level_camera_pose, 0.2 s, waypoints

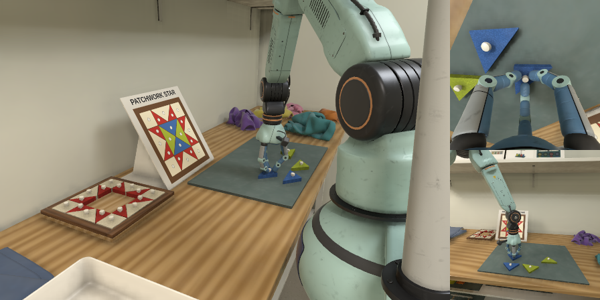R 148 383 942, 0 100 0, -98 0 21, 16, tips 0 -16 146, 14 8 146, -14 8 146. Base. Camera 419, 0 33 95, 100 -1 0
R537596486500600500402500521016t500500500i500500500m500500500 B500500500

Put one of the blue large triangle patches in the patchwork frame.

R537596486501600500402501521000t500507498i493496498m507495498 B500501500
